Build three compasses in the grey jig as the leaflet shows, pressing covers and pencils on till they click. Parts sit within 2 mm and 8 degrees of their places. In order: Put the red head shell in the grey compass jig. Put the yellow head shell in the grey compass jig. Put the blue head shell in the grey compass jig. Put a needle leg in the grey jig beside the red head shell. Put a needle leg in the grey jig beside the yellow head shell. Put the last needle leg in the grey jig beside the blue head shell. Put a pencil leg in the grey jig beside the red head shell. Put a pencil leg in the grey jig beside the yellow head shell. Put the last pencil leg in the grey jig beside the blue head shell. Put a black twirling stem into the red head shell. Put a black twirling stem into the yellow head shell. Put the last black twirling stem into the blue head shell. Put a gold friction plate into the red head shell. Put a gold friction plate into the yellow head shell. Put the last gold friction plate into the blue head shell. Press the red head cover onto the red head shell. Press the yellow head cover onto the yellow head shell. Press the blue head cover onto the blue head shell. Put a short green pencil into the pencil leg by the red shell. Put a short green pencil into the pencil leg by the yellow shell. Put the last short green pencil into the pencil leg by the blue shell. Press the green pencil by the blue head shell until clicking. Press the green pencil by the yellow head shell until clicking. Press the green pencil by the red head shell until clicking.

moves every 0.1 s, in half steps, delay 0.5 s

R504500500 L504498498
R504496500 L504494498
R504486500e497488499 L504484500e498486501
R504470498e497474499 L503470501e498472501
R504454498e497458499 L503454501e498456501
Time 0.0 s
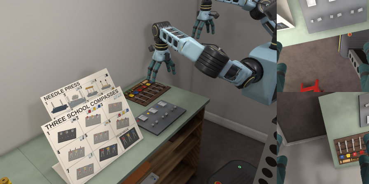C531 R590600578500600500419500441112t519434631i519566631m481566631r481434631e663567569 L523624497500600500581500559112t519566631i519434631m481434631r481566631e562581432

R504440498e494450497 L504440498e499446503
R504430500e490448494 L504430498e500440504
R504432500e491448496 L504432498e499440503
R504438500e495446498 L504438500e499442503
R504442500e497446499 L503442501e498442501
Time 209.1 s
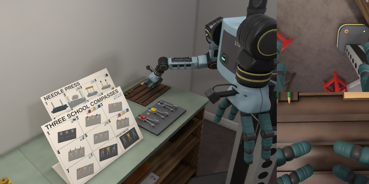C531 R510690592462587531564500577026t519479609i519521609m481521609r481479609e607635564 L554588345500600500482500598112t519566631i519434631m481434631r481566631e629546352

R503516570
R505516547
R503512526
hold
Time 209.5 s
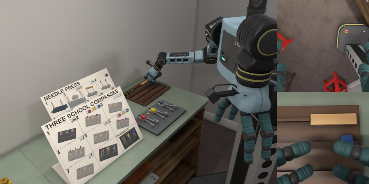C531 R510691614462587531564500577026t519479609i519521609m481521609r481479609e603630571 L554588345500600500482500598112t519566631i519434631m481434631r481566631e629546352

hold
hold
hold
hold
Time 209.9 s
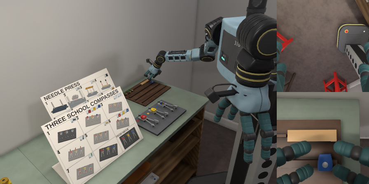C531 R510693625461587531563500578026t519479609i519521609m481521609r481479609e598628574 L554588345500600500482500598112t519566631i519434631m481434631r481566631e629546352

hold
R500500497
hold
hold
R502498499
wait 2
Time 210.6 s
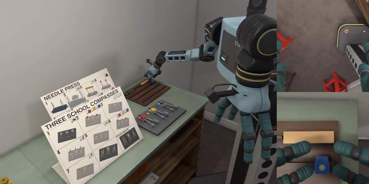C531 R511694626461587532563500578026t519479609i519521609m481521609r481479609e598628574 L554588345500600500482500598112t519566631i519434631m481434631r481566631e629546352

hold
R503510500500502500500
R503520497500504500500
R503524497
R502522499
R503518500
R501512502
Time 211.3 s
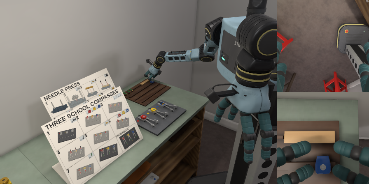C531 R510694626461587532563500578026t519479609i519521609m481521609r481479609e598628574 L554588345500600500482500598112t519566631i519434631m481434631r481566631e629546352

hold
hold
hold
R502500499t500505500i500495500m500495500r500505500
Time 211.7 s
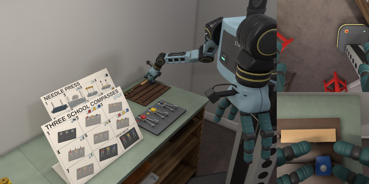C531 R511697625462587532564500577026t519479609i519521609m481521609r481479609e597629573 L554588345500600500482500598112t519566631i519434631m481434631r481566631e629546352

hold
Rt500505500i500495500m500495500r500505500
Rt500505500i500495500m500495500r500505500
Rt500505500i500495500m500495500r500505500
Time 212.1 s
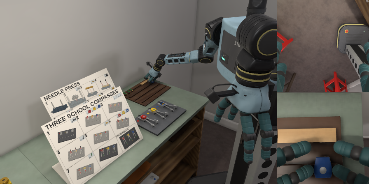C531 R511699626462587532564500576026t519479609i519521609m481521609r481479609e596630573 L554588345500600500482500598112t519566631i519434631m481434631r481566631e629546352

Rt500505500i500495500m500499500r500500501
Rt500505500i500495500m500500499r500500499
Rt500505500i500495500m500500499r500500499
Rt500505500i500495500
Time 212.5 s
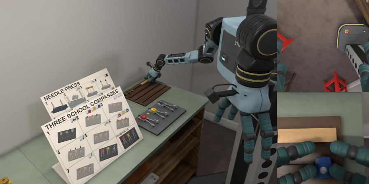C531 R511699626462587532564500577016t519484609i519516609m481516609r481484609e596630572 L554588345500600500482500598112t519566631i519434631m481434631r481566631e629546352

Rt500505500i500495500
Rt500500499i500499499m500498499r500502499
Rt500500498i500499498m500497498r500503498
Rt500500498
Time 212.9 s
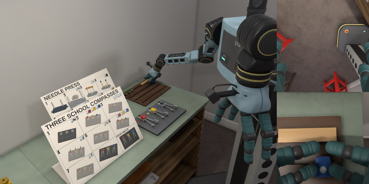C531 R511699625462587532564500577004t519490609i519510609m481516610r481484610e596630572 L554588345500600500482500598112t519566631i519434631m481434631r481566631e629546352

R501494502t500502499i500497498m500495498r500505498
R503488500i500498499m500496498r500504498
R502478499
R503472495e515490509
R504470486
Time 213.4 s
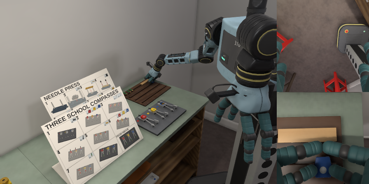C531 R511699625462587532564500577000t519493608i519507608m481516609r481485609e596630572 L554588345500600500482500598112t519566631i519434631m481434631r481566631e629546352

R506474482
R505482483
hold
hold
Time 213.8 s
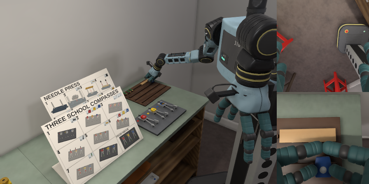C531 R511697625462587532564499577000t519494608i519507608m481516609r481485609e596629573 L554588345500600500482500598112t519566631i519434631m481434631r481566631e629546352

R502498499
hold
hold
R504492489
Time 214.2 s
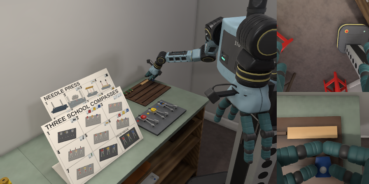C531 R511693623462587533564499576000t519494608i519507608m481516609r481485609e599628573 L554588345500600500482500598112t519566631i519434631m481434631r481566631e629546352

R507484474
R511482444
R517484416
R521490390e550518467
R524494375t500500499i500499499e551520461
R524498365e549522455
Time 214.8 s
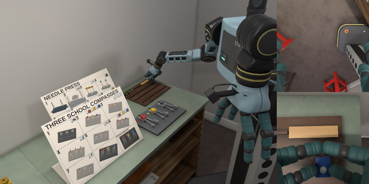C531 R511693622462587532564500577000t519494608i519507608m481516609r481485609e600628573 L554588345500600500482500598112t519566631i519434631m481434631r481566631e629546352

R524500362e542522450
R524500362t500501500i500498499e538522448
R524500362e534520447
R526500360e530520445
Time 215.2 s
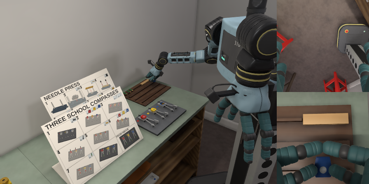C531 R513690611462587533564499577000t519494608i519507608m481516609r481485609e606630570 L554588345500600500482500598112t519566631i519434631m481434631r481566631e629546352

R526500360e526520443
R524500362e523520443
R522502369e517518445
R519506384e512516449
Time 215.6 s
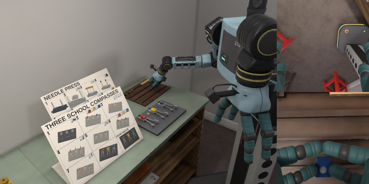C531 R517690590462586533564499577000t519493608i519507608m481516609r481485609e613634562 L555588345500600500482500598112t519566631i519434631m481434631r481566631e629546352

R517508404e509512457
R512510429
R509512451
R506512472498500501500
